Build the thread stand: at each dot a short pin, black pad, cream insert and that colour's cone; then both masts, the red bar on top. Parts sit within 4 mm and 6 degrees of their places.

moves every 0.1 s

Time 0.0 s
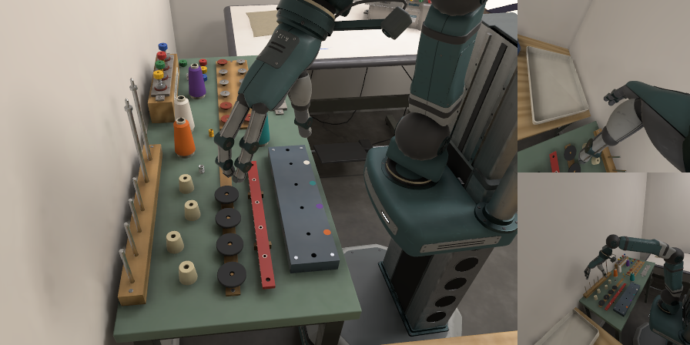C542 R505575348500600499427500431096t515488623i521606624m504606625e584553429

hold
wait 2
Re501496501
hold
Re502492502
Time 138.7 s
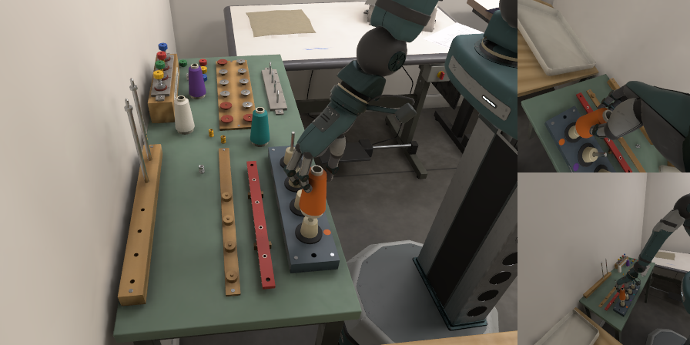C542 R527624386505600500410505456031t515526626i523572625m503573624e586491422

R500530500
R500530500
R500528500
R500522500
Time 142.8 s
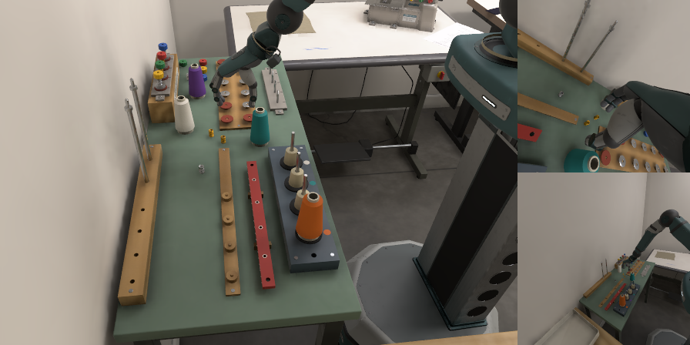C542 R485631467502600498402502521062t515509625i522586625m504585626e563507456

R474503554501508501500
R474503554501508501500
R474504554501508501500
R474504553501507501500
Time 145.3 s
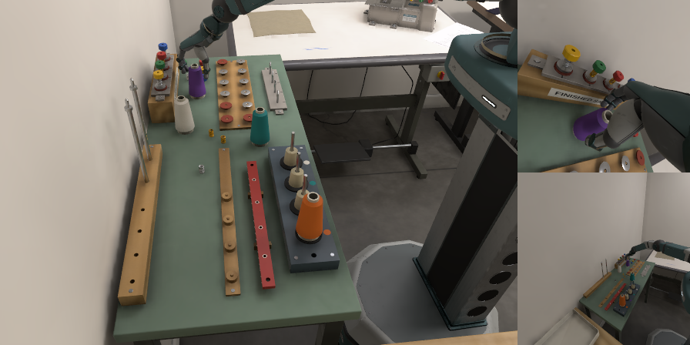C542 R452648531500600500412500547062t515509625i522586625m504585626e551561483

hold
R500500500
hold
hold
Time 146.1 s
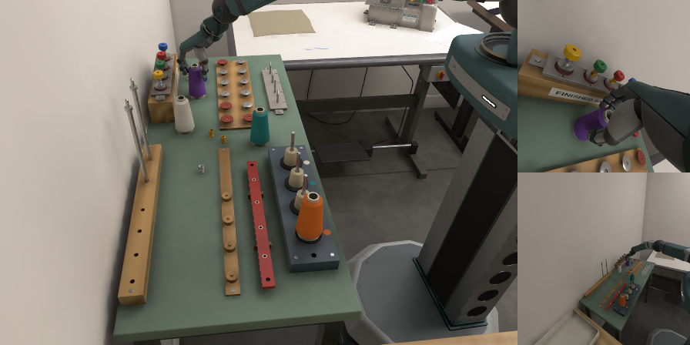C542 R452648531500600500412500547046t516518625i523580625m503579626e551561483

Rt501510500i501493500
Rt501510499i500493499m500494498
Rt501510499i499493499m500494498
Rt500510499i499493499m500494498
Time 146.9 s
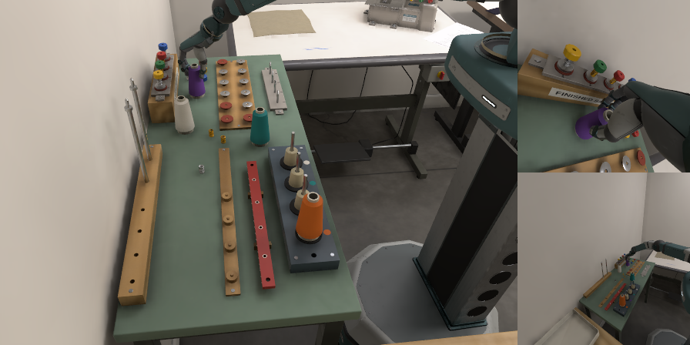C542 R452648531500600500412500547032t515525625i523572625m503573624e551561483

R500498500t500510499m501495499
R501492499
R502483497
R506475489500499500500
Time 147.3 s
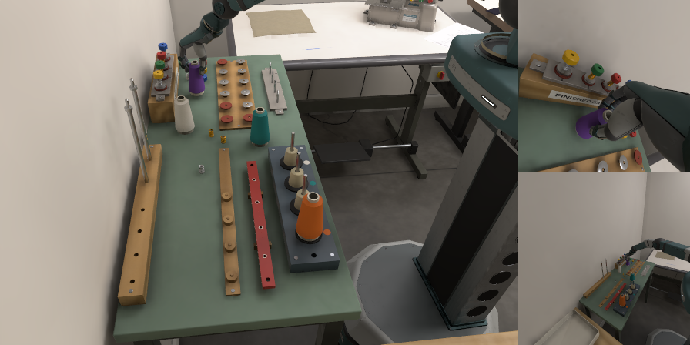C542 R452644531500600500411500547032t515526626i523572625m503573624e551557483

R512471480500498500500
R518471469500497500500
R522473462499497499500
R524474458499496499500
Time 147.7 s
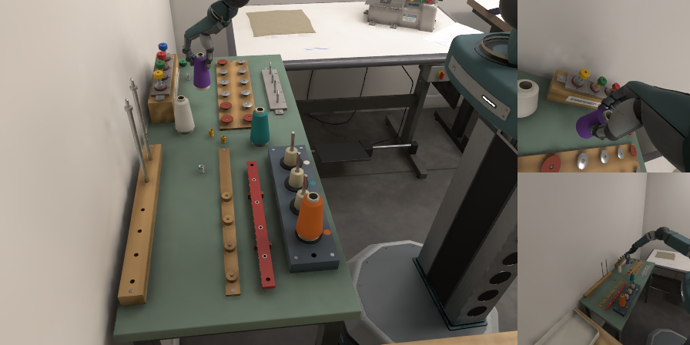C542 R460633518500600500410500543031t515526626i523572625m503573624e554534478

R525475456499496499500
R525474456500495499500
R525474455500495499500
R525475455499495499500
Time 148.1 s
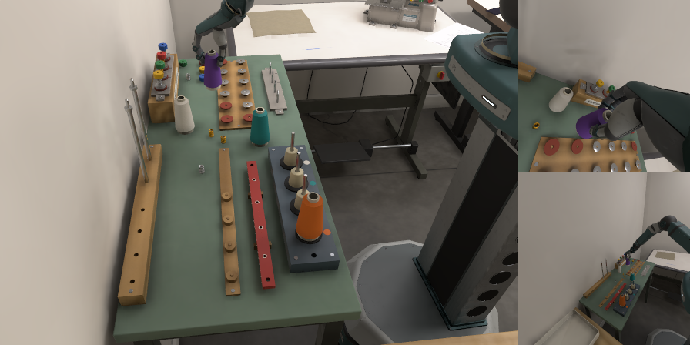C542 R471622500500600500407500536031t515526626i523572625m503573624e561515469

R525475455499495499500
R524475455500494499500
R524477454500493499500
R525480453499493499500
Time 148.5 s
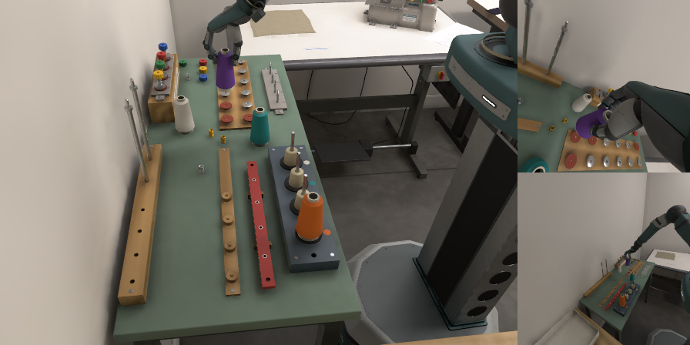C542 R481613482500600500404500528031t515526626i523571625m504573624e570501460

R526483452499493499500
R526488451499492499500
R526492450499492499500
R527496450499491499500
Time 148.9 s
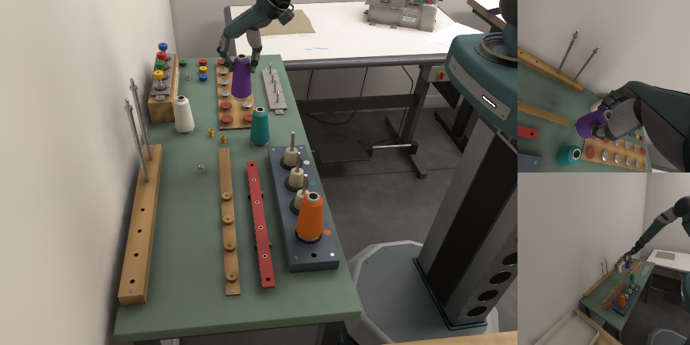C542 R492608462500600499402501518031t515526626i523571625m504573624e580492452

R527498449500490500500
R527499449500490500500
R527500448499490499500
R527500449499489499500
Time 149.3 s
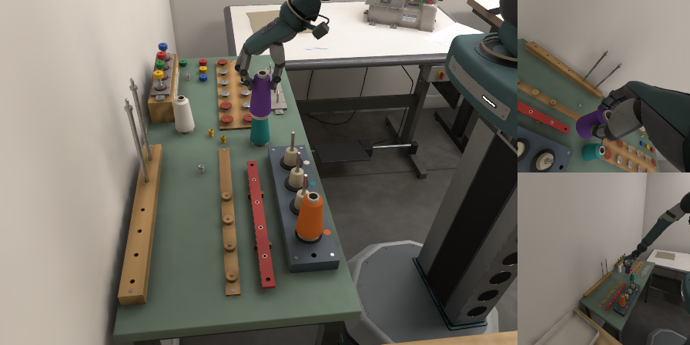C542 R504608442501600499400501503031t515526626i523571625m504573624e587487445

R527500449499488499500
R527500448499488499500
R527500448499487499500
R527500448499487500500
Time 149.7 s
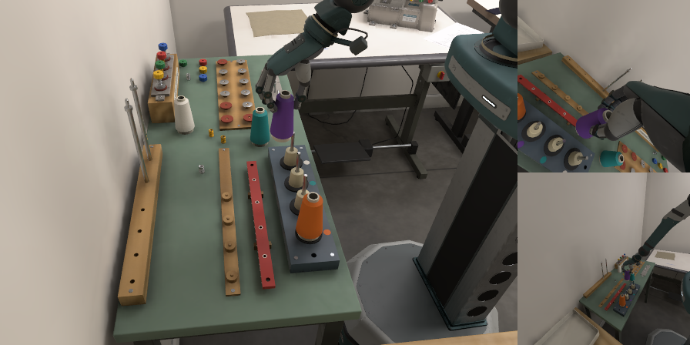C542 R515608422501600500401501486031t515526626i523571625m504573624e594484439

R527501449499487500500
R524506454499488499500
R520512462500490499500
R512516475500494499500
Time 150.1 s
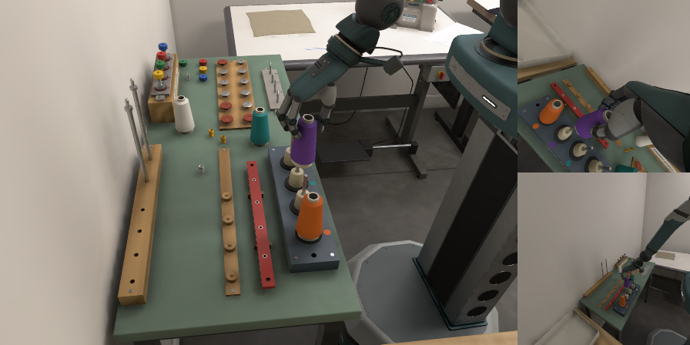C542 R524611406502600500404502470031t515526626i523571625m504573624e596484434

R505517487499497500500
R502511495
R501504498
hold
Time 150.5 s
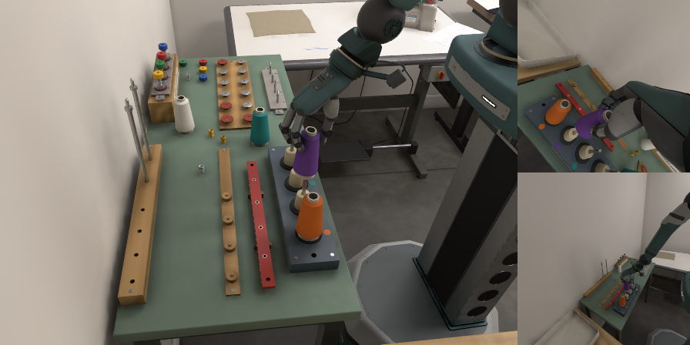C542 R525615404502600499405501469031t515526626i523571625m504573624e592486432

hold
R499501500500501499500
R499502500500501497500
R499503500500502497500
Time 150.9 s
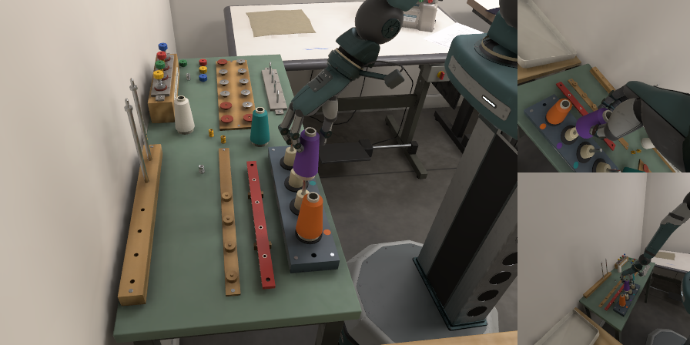C542 R525616404504600499405504470031t515526626i523571625m504573624e592486431

R499504500500502497500
R499506500
R499509500
R500517500
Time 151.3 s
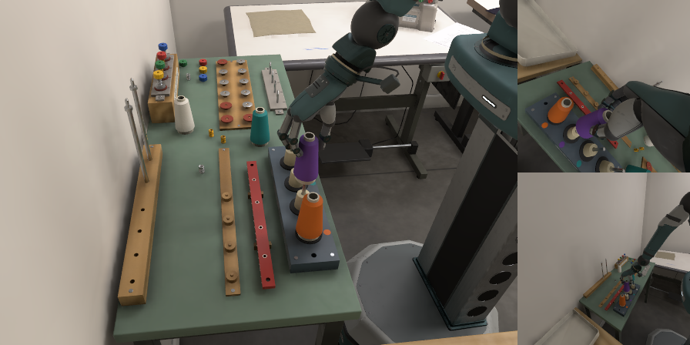C542 R525619404506600499404505472031t515526626i523571625m504573624e589487430

R500523500
R500528500
R500530500
R500530500
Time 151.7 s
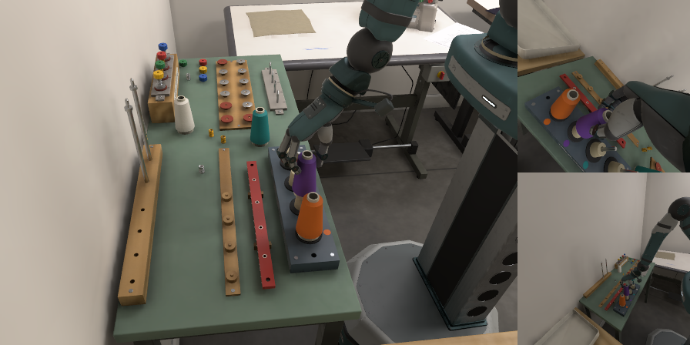C542 R525631404506600499404506472031t515526626i523571625m504573624e580493427

R500528500
R500522500
R500515500
R500508501
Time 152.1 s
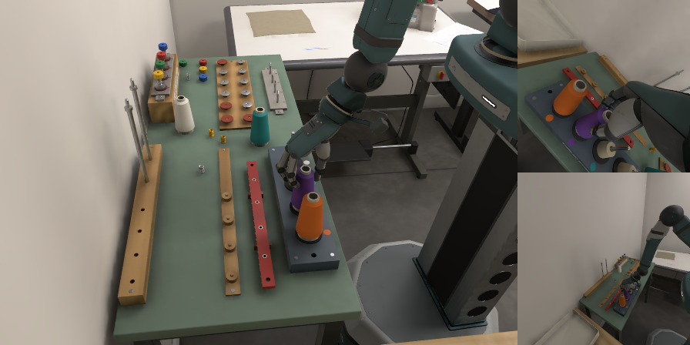C542 R525639404506600499404506472031t515526626i523571625m504573624e572500425

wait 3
Rt500505499i500498499m500498499
Rt501500500i500499500m500499500
Rt500498500i500502500m500502500
Rt500496500i500504500m500504500
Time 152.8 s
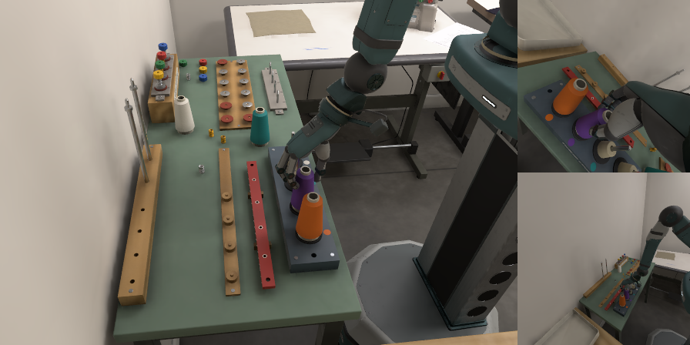C542 R525639404506600499404505472034t516524626i523572625m503573624e571501424

Rt500486498i500511500m500511500
Rt500484498i499513500m500514501
Rt500489499i499507500m501508501
Rt500497500i499501500m501500501
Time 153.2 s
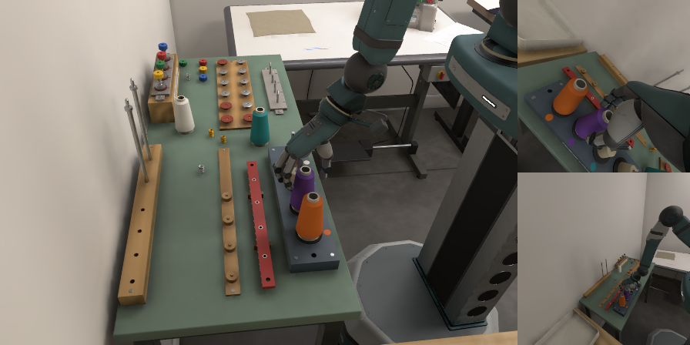C542 R525639404506600499404505472061t515510624i522585625m504586625e571501424

hold
Rt500501500
Rm500499500
hold
hold
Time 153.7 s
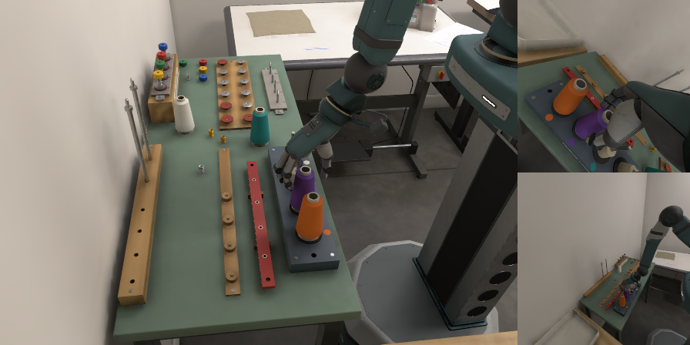C542 R525639404506600499404505472058t515510624i522583625m504583625e571501424

R500491500t500498500i499502500m500502500
R499481501
R495470506500502500500i500502500
R489468513500504500500
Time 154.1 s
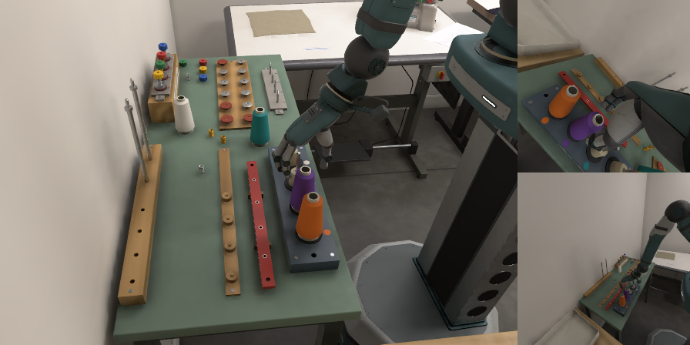C542 R523631406506600499404505473061t515509624i521585625m504585625e576496427

R477479525500507500500
R467494535500510501500
R461503542500511501500
R461505543501511501500
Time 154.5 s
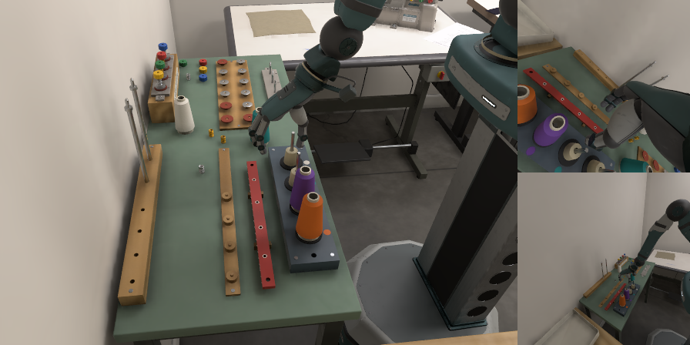C542 R510628419505600498401505487061t515509624i521585625m504585625e576495434

R462505544501510501500
R462505544501510501500
R461505544501509501500
R461505544501509501500
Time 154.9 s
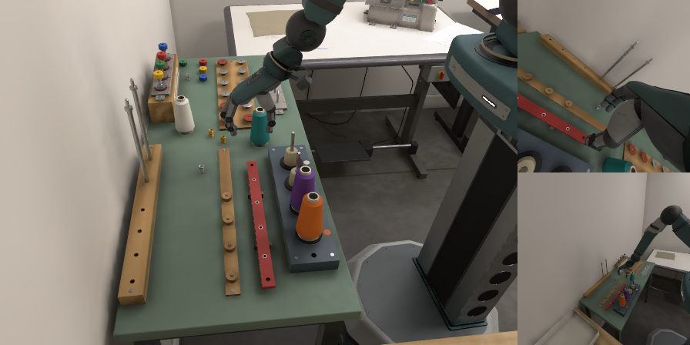C542 R494630436504600498400504500061t515509624i521585625m504585625e568500441

R461505544501508502500
R462505544501508502500
R462505544501507501500
R462504543501507501500
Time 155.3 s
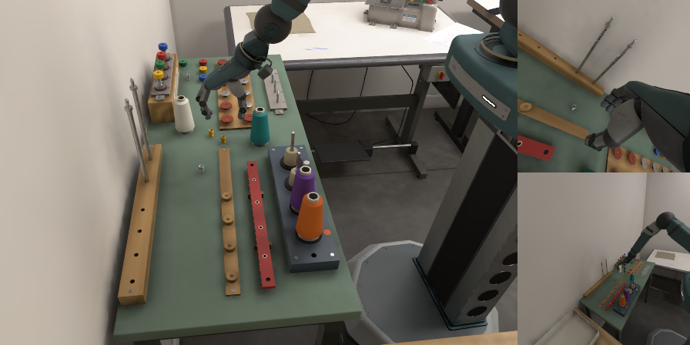C542 R478632454503600499401503511061t515509624i521585625m504585625e561508449

R462504543501506502500
R462505542501506502500
R462505542501506502500
R463505542501505501500
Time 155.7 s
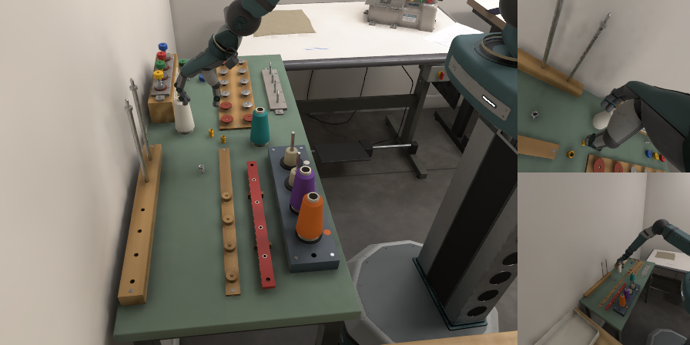C542 R462634471501600499402501520061t515509624i521585625m504585625e554519456

R464504540501505501500
R467504537501504501500
R475503529501503502500
R483502519
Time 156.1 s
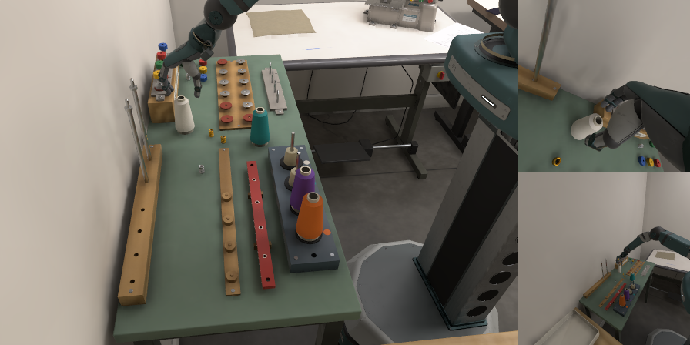C542 R450636484500600500403500525061t515509624i521585625m504585625e549532462

R492500510500501501500
hold
R500500501
hold
R500502500
